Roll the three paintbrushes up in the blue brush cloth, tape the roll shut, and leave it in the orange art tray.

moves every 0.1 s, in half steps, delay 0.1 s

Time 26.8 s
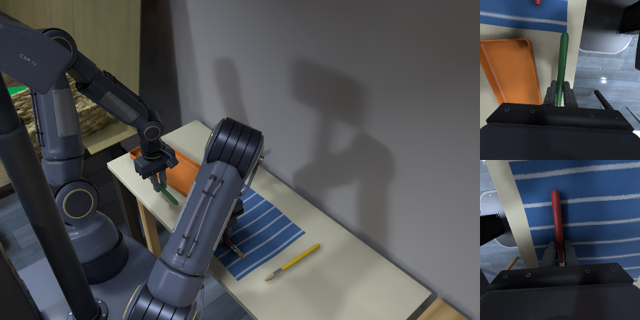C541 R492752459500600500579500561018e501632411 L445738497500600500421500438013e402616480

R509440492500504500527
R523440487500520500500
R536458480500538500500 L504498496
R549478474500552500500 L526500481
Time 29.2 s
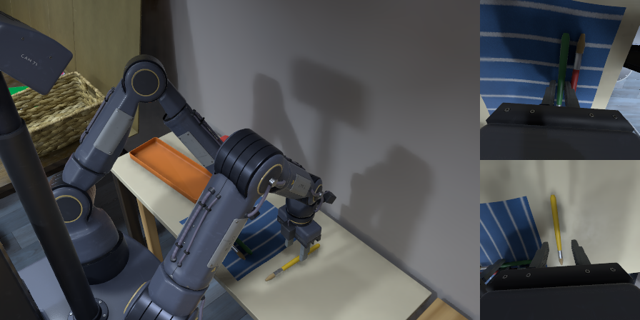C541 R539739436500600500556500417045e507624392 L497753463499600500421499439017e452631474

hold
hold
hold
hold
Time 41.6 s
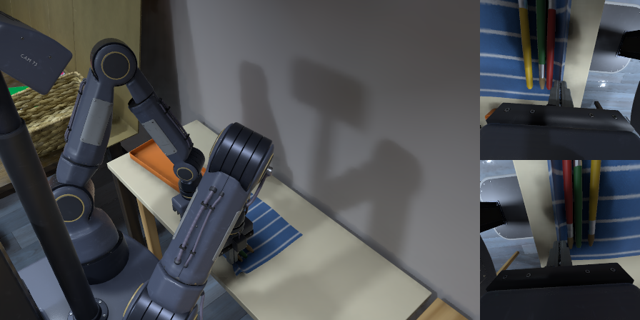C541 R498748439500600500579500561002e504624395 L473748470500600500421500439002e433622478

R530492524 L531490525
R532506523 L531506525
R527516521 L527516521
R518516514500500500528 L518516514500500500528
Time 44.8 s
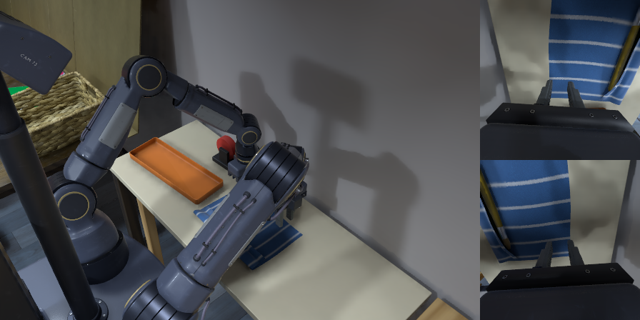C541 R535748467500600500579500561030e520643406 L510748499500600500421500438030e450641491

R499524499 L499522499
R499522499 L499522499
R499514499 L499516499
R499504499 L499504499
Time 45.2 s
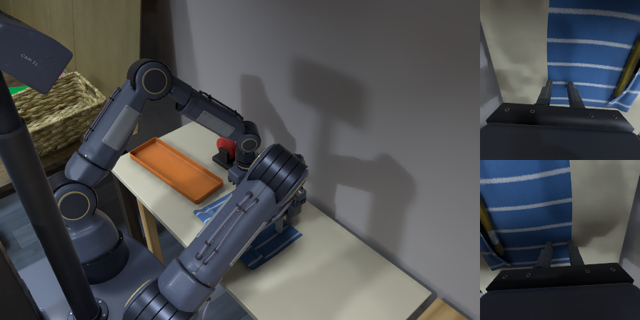C541 R535753467500600500579500561030e520645407 L510753499500600500421500438030e451643492

hold
R499500499500500500497 L499500499500500500497
hold
hold
hold
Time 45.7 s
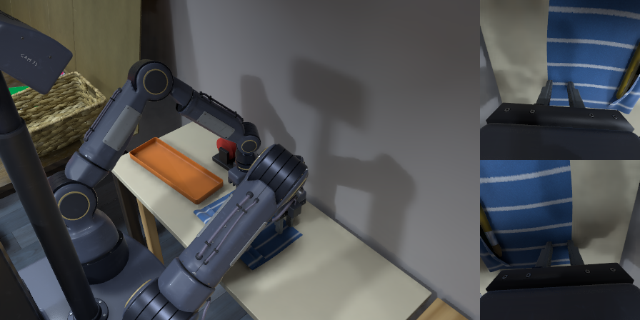C541 R535753467500600500579500561028e520645407 L510753499500600500421500438027e451643492

R499500499500500500497 L499500499500500500497
hold
R499500499500500500497 L499500499500502500497
hold
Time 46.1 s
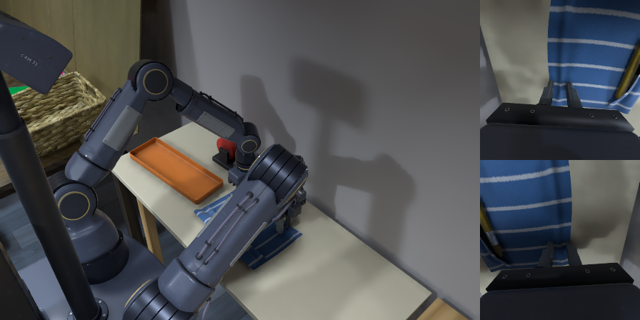C541 R535753467500600500579500561022e520645407 L510753499500600500421500439021e451643492

R499500499500500500497 L499500499501500501497
hold
hold
hold
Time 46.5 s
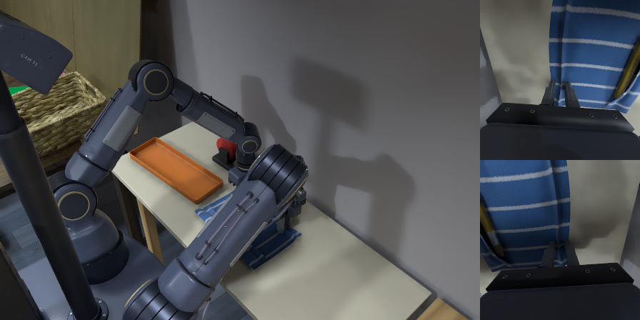C541 R535753467500600500579500561019e520645407 L510753499500600500421500439018e452643491

R499500499500500500497 L499500499500500500497
hold
R499500499500500500497 L497500497500500500497
hold
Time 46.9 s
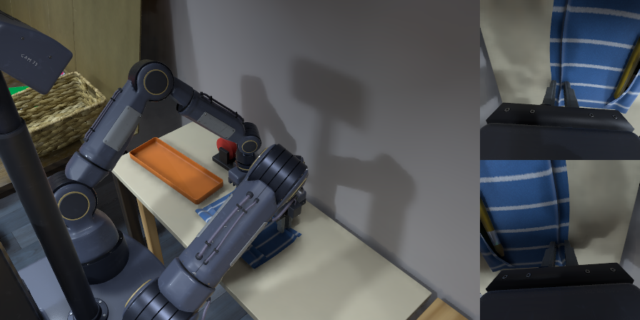C541 R535753467500600500579500561013e520645407 L510753499500600500421500439012e451643491

R499500499500500500497 L499500499500500500497
hold
hold
hold
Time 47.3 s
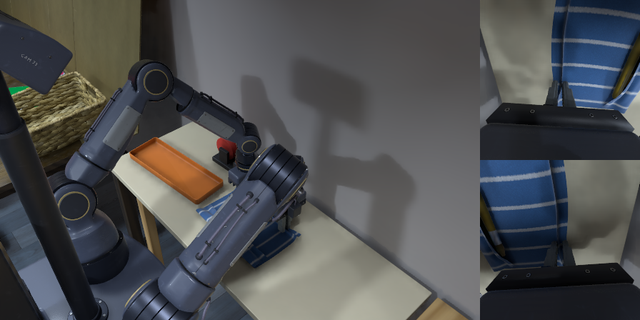C541 R535753467500600500579500561010e520645407 L510753499500600500421500439008e451643491

R499500499500500500497 L499500499500500500497
hold
R500500500500500500497 L499500499500500500497
hold
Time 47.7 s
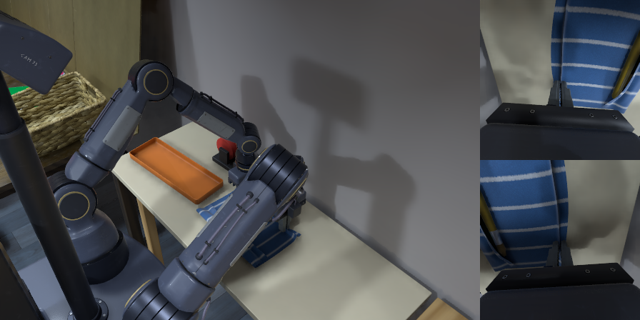C541 R535753467500600500579500561002e520645407 L510753499500600500421500438001e451643491

hold
L499500499500500500507
hold
R499500499501500499507
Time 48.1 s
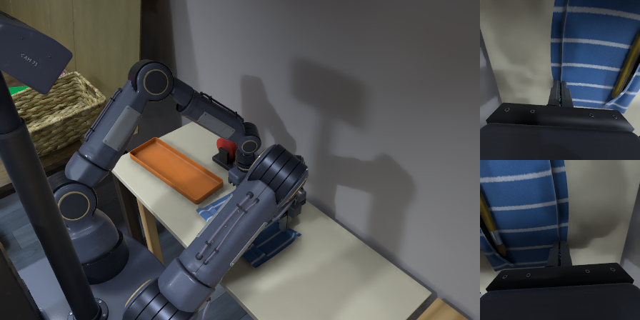C541 R535753467500600500579500561002e520646407 L510753499500600500421500438001e451643491

hold
hold
hold
hold
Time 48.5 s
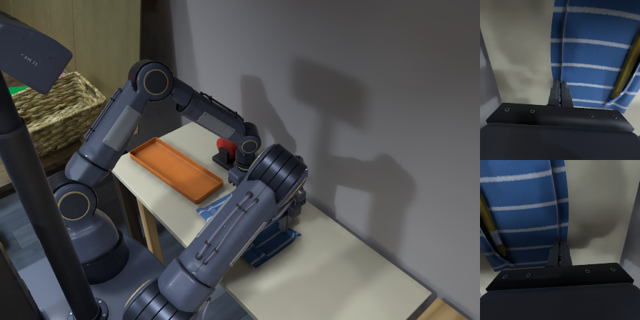C541 R535753467500600500579500561002e520645407 L510753499500600500421500438002e451643491

hold
hold
hold
hold
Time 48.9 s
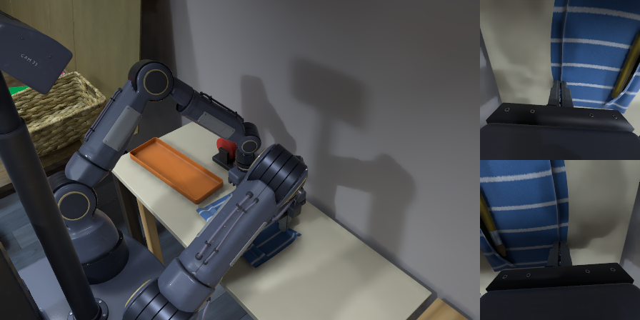C541 R535753467500600500579500561002e520645407 L510753499500600500421500438002e451643491

R493474495 L495474494
R488448490 L488448490
R477430481 L478430482
R467432473 L469432475
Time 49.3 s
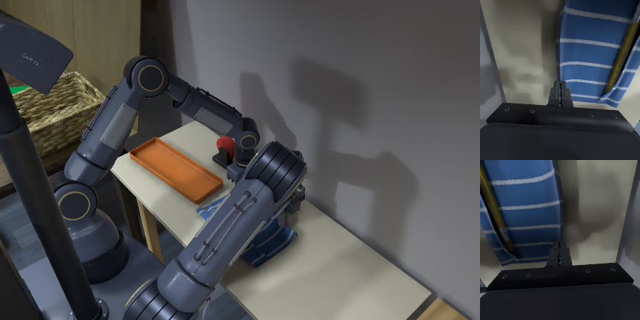C541 R533745465500600501579499561002e518639403 L508745497500600500421500439002e447637490

R459440467 L458440466
R449446460 L449446460
R441460454 L441460454
R437474449 L437474449
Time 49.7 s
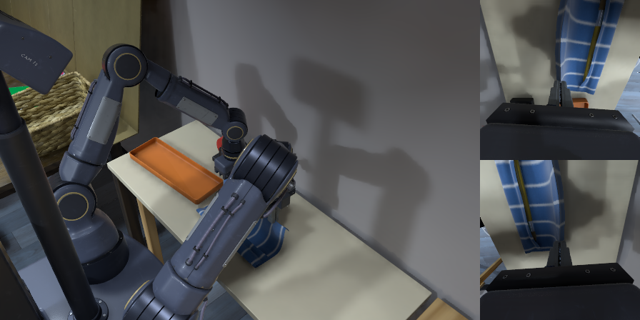C541 R521733456500600501579499561002e512629394 L496733488500600500421500438002e436627485

R437492449 L437492449
R438506451 L440506452
R443520455 L443520455
R448530458 L448528458
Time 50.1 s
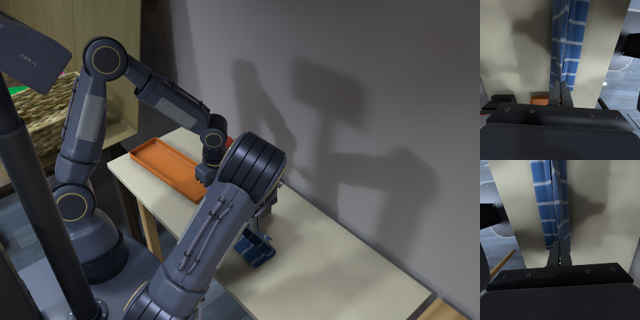C541 R509736447500600501579499561002e507624389 L484736479500600500421500439002e429622482

R458534466 L456536464
R465538470 L463538471
R470540476 L470540476
R474542480 L474540480
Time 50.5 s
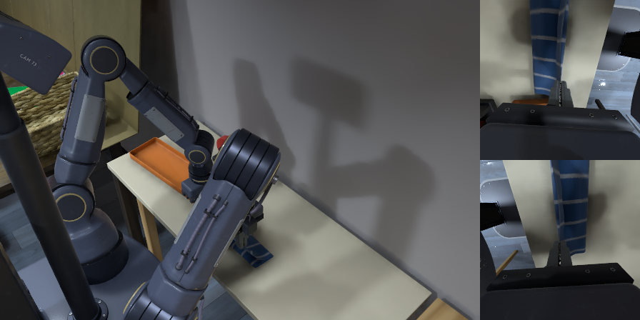C541 R502743442500600500579500561002e506624392 L478743474500600500421500439002e431622480

R477542481 L477542481
R478538482500498500526 L478538482500500500526
R486522488 L486524488
R493508495500500500500
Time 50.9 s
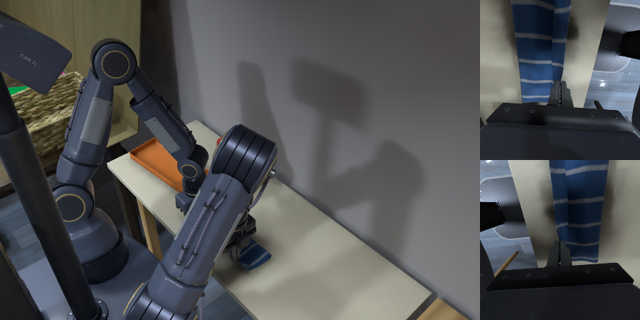C541 R498750439500600500579500562002e505625397 L474750471500600500421500438002e436623480

R499500499
hold
hold
hold
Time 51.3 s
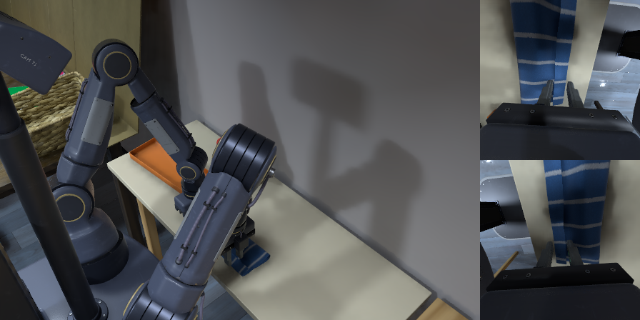C541 R498750439500600500579500561028e505625397 L474750471500600500421500438028e436624480

hold
hold
hold
hold
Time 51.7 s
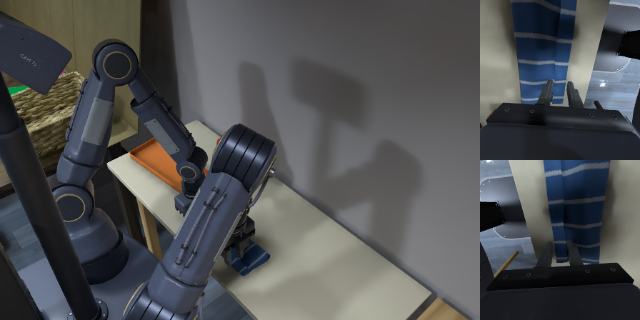C541 R498750439500600500579500561028e505625397 L474750471500600500421500438028e436624480

hold
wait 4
L499468499
R497494500500500500497 L500438503500500500503
R495474507 L504420510501494499500
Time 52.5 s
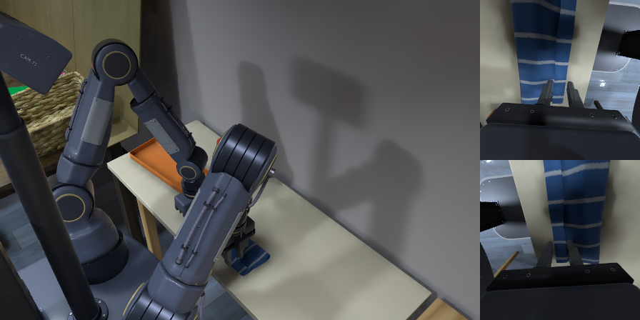C541 R498750439500600500579500561028e505625397 L474744471500600500421500439028e431621479

R491456519 L510422520500482500500
R481464544 L517428533500466500500
R471486570 L522436545500452500500
R470504579 L525442551500446500500
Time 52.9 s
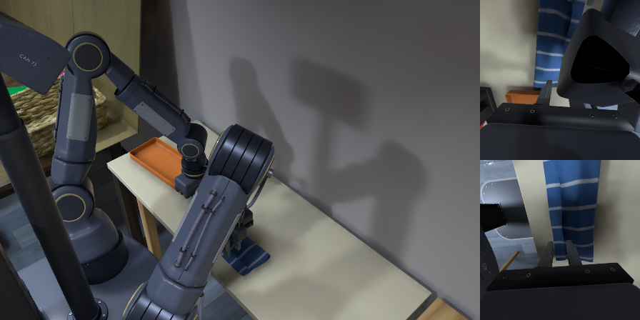C541 R495744447500600500579500561025e503625398 L477730477500600500436500423031e420617478

R471510572 L527446554500444500500
R478520547 L527446556500444500500
R490528525 L529448558500444500500
R512524516 L529452558500444500500
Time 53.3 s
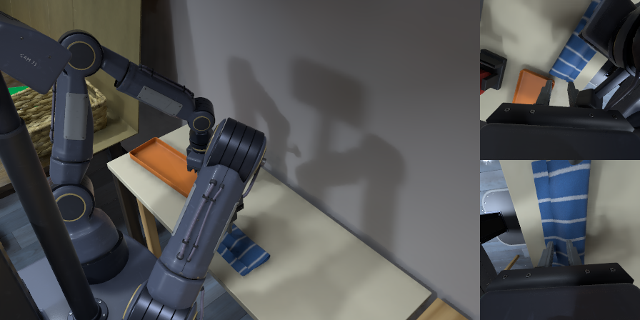C541 R491747458500600500579500561025e501630408 L482720487500600500467500406031e419617477

R527514521 L530460559500444500500
R537506529 L530468562500444500500
R541502530 L530476562503444500500
R544502533500500500497 L533482565503442500500
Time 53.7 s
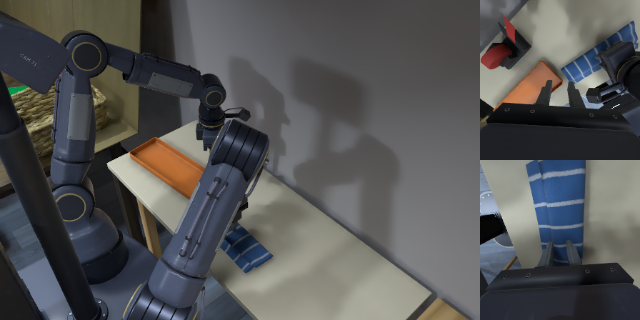C541 R498750464500600500579500561025e505634411 L489712502500600500512500401031e423618479

R544502533500500500496 L534486564500444500500
R542502532500500500509 L534490569500444500500
R540500529 L534494569500444500500
R523492517 L531496561501450499500
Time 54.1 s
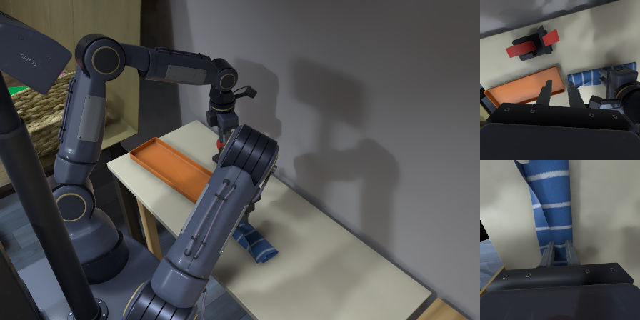C541 R507750471500600500579500561021e509638413 L497710516499600500549500413031e432623482

R506484503 L526496552501458499500
R479486484 L513496532501474499500
R459494467
R451500458
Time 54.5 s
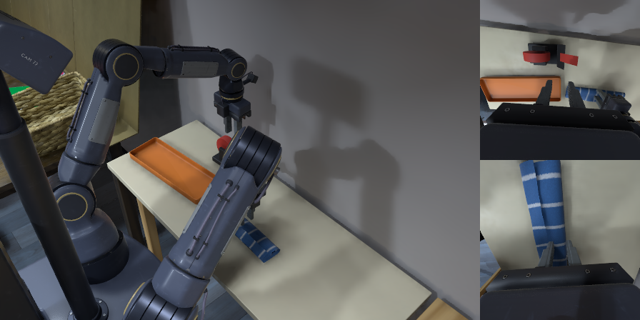C541 R504748469500600500579500561024e507636411 L500709523500600500566500425031e437626484

R455500463
R474500478
hold
hold
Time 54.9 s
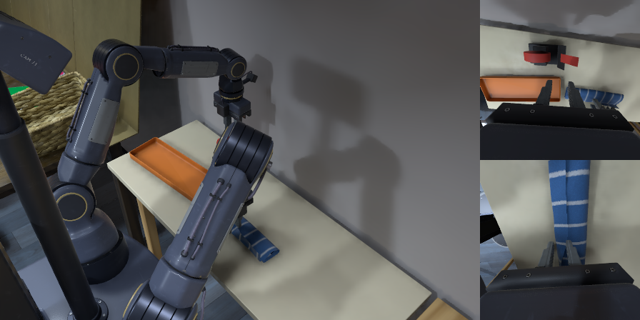C541 R498748464500600500579500561024e505633410 L500709523500600500566500425031e437626484

R499498499
hold
hold
L500498497
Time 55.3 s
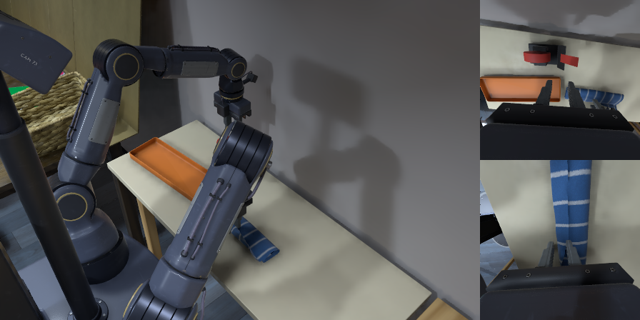C541 R498748464500600500579500561024e505633410 L500709523500600500566500425031e437626484

hold
hold
hold
R480500493
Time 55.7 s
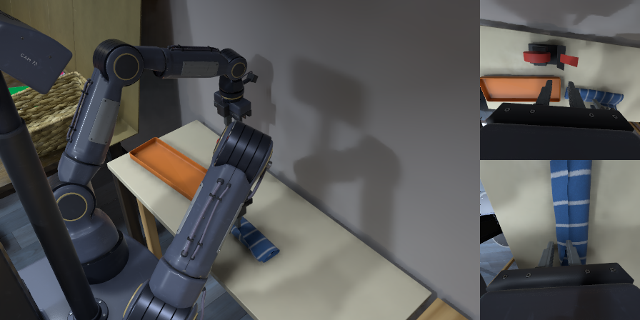C541 R498748464500600500579500561024e505633410 L501709523500600500566500425031e437626484

R464502490
R455506490
R458508490
R468504492
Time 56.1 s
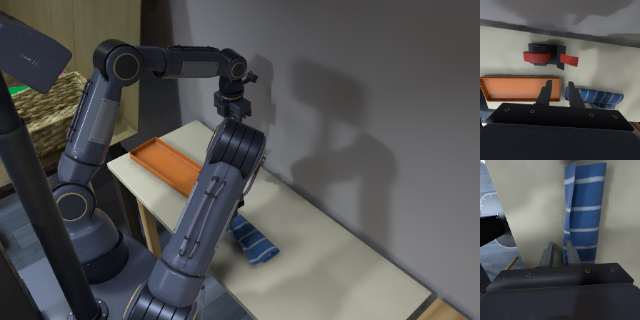C541 R490749462500600500579500561024e501632411 L500709523500600500566500425031e437626484

R478492493
R503478497
R527468503
R551474508
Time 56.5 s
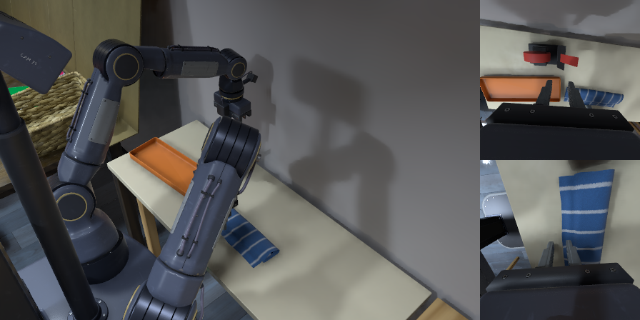C541 R490746462500600500579500561024e500630409 L500709523500600500566500425031e437626484

R556486511
R539496507
hold
hold
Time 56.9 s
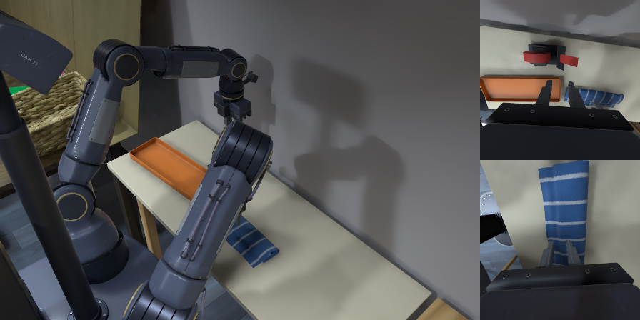C541 R498744464500600500579500561024e504631407 L501709523500600500566500425031e437626484

hold
R501514501
R506530503
R514530509
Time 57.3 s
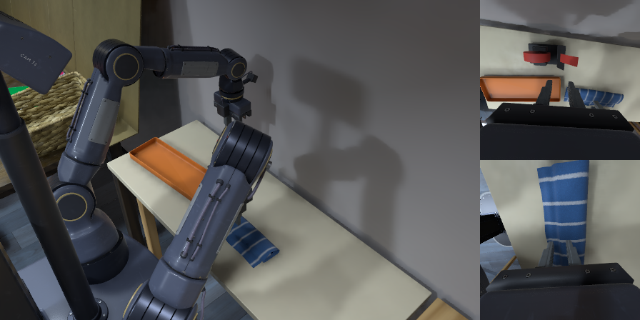C541 R498747464500600500579500561024e505633409 L500709523500600500566500425031e437626484

R523520517
R533508524
R537502529
R541502530
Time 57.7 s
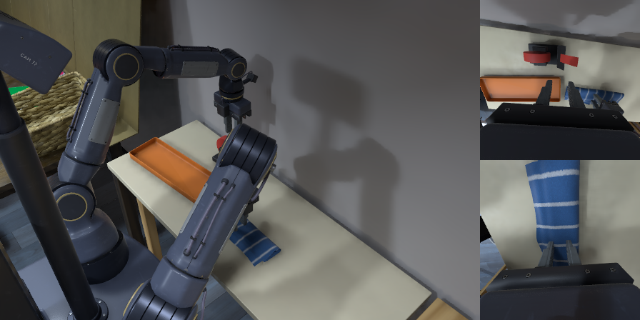C541 R505750469500600500579500561024e508637412 L500709523500600500566500425031e437626484

R542502532
R544502533
R541502533
R540502531
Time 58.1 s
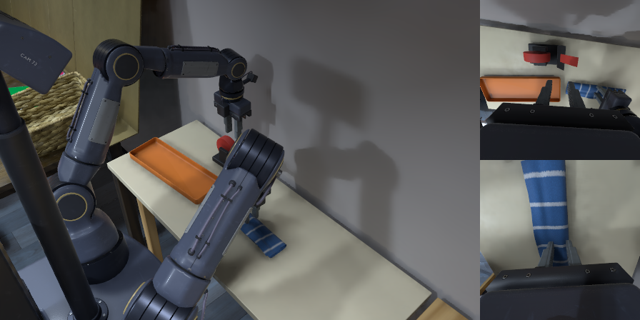C541 R515750477500600500579500561024e511642414 L500709523500600500566500425031e437626484

R538502530
R534494526
R525484518
R504468502
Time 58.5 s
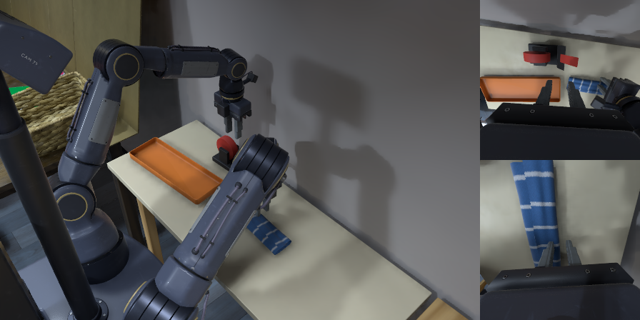C541 R521748482500600500579500561024e513646416 L501709523500600500566500425031e437626484

R482458486
R466460472
R459472467
R471486478
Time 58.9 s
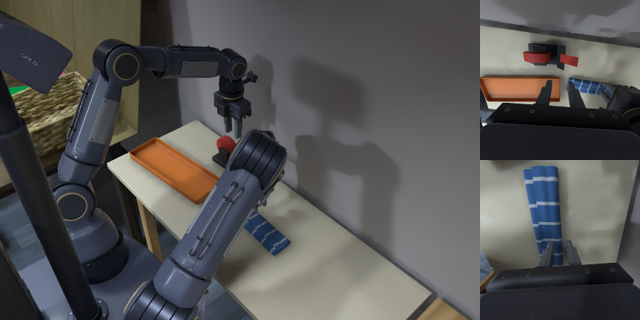C541 R514741477500600500579500561024e510639412 L500709523500600500566500425031e437626484

R488494490
R499498496
hold
R503498494500500500540
R522494474500500500540
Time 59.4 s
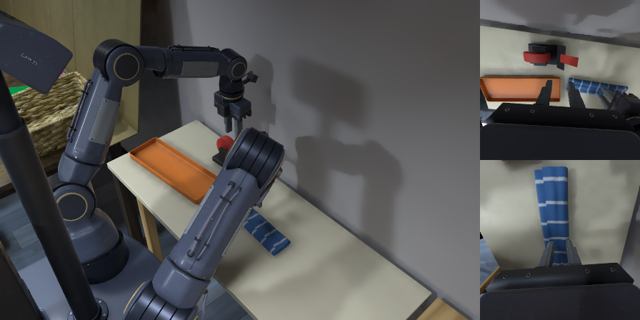C541 R514741476500600500579500561024e510638411 L501709523500600500566500425031e437626484

R548490448500500500540
R571488424500500500540
R586486410500500500540 L503498494503500503500
R592484405500500500529 L519500491515500513500
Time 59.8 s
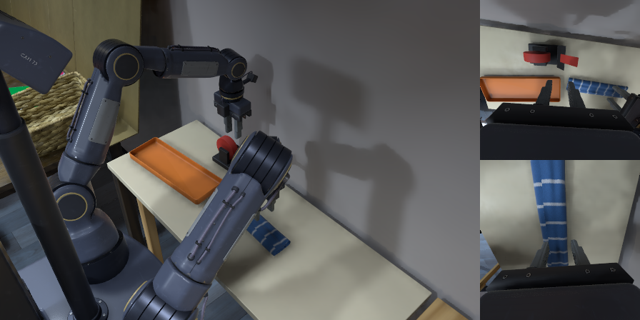C541 R524739465500600500579500561058e515634399 L501709523500600500566500425031e437626483

R589484405 L535502485527500524500
R588486406 L545504481534500531500
R585486409 L546508482538500533500
R570486425 L546514485538500533500
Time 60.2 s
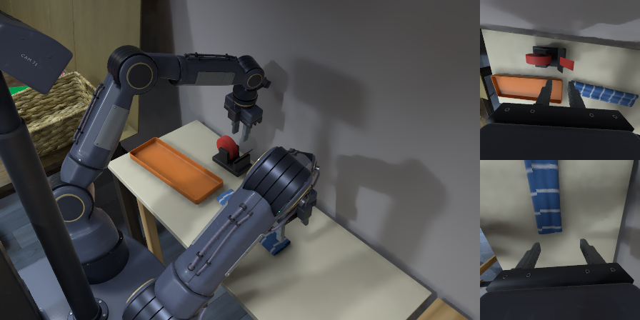C541 R543736446500600500579500561080e520631384 L508710520484597518564525427031e452631475

R552490444 L542518486538500533500
R527494470 L537522490534500531500
L533522492530500527500
L519514494519500515500
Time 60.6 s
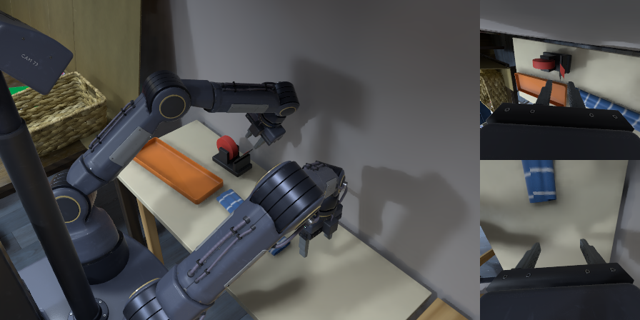C541 R552735436500600500579500561080e521631379 L516714518463583541555555437031e469645465

L506504497508500506500
L496498501
hold
R499498501
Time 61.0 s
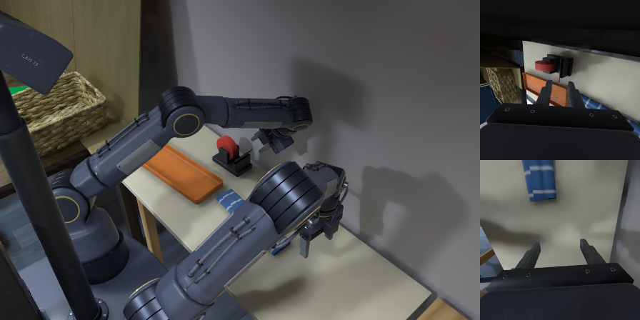C541 R552735436500600500579500561080e521631379 L518716517459579546552562441031e471647464

hold
hold
L497498503
hold
hold
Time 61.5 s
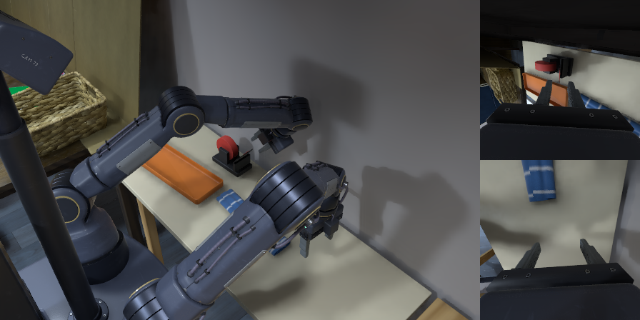C541 R552735436500600500579500561080e521631379 L518715517459579546552561441031e471647464

hold
L491514508500496500500
L486530518500492500500
L484534521
L487528515
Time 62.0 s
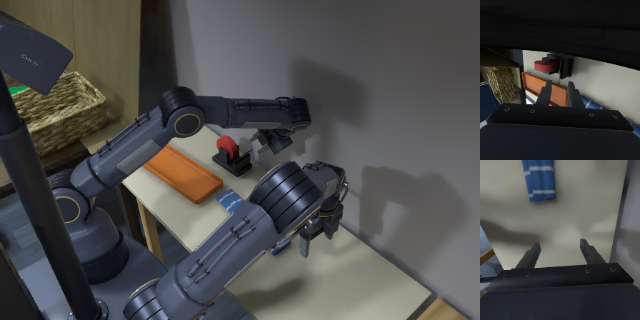C541 R552735436500600500579500561080e521631379 L517719520458579545554562443031e472649466

L484522512
L484520512
L491512508
hold
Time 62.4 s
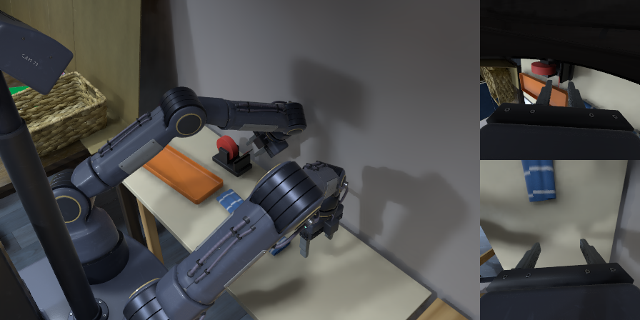C541 R552735436500600500579500561080e521631379 L514724523458579545554562443031e471650467

L499500499
L496498498500500500497
L497498500
hold
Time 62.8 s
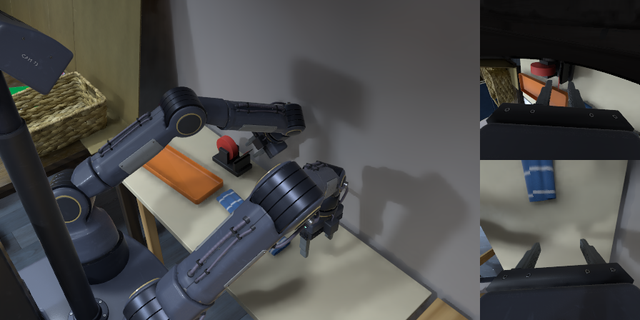C541 R552735436500600500579500561080e521631379 L514724523458579545554562443031e471650467

hold
hold
L499498499500500500497
hold
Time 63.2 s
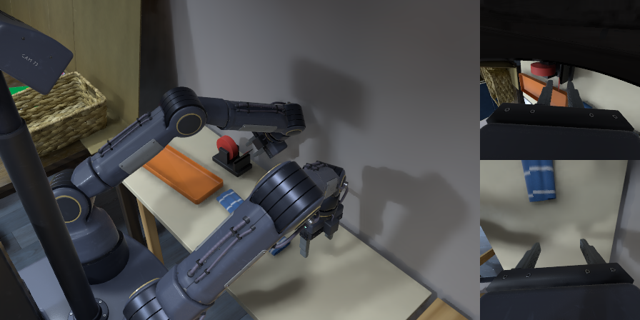C541 R552735436500600500579500561080e521631379 L514724523457579545554562443025e472650467

L497498500500500500497
hold
L497498500501500499497
hold
